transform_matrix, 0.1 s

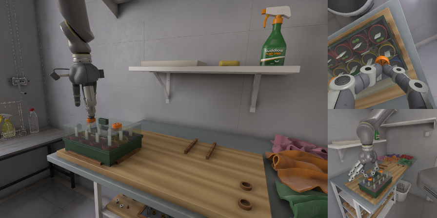R 332 393 158, 8 3 -100, -13 99 2, 0, tips 0 -12 176, 30 125 157, 0 8 179, -30 125 157. Base. Camera 326 -269 294, 42 89 -19, 91 -42 3
matrix: -0.988 -0.133 0.084 0.332 -0.131 0.991 0.030 0.393 -0.087 0.018 -0.996 0.158; gripper: 0.000; thumb: 0.000 -0.012 0.176; index: 0.030 0.125 0.157; middle: 0.000 0.008 0.179; ring: -0.030 0.125 0.157
base: 0.000 0.000 0.000

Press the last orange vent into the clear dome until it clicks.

matrix: -0.989 -0.133 0.068 0.332 -0.131 0.991 0.026 0.392 -0.071 0.017 -0.997 0.144; thumb: 0.000 -0.007 0.174; index: 0.030 0.118 0.163; middle: 0.000 -0.001 0.175; ring: -0.030 0.118 0.163
